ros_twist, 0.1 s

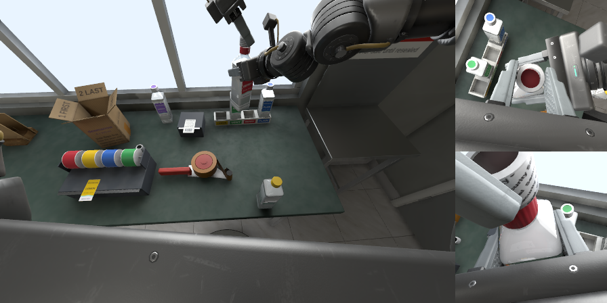R 614 -3 1161, 69 52 -50, 60 -80 0, 53. L 603 -16 1254, 16 -56 -81, -96 -28 0, 33. Base. Camera 122 4 1425, 56 4 -83, 6 -100 0

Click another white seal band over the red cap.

right_twist: {linear: {x: 0.000, y: 0.000, z: 0.000}, angular: {x: 0.00, y: 0.00, z: 0.00}}
right_gripper: {position: 0.044}
left_twist: {linear: {x: 0.004, y: 0.005, z: -0.050}, angular: {x: 0.00, y: 0.00, z: 0.00}}
left_gripper: {position: 0.000}
cmd_vel: {linear: {x: 0.000, y: 0.000}, angular: {z: 0.00}}
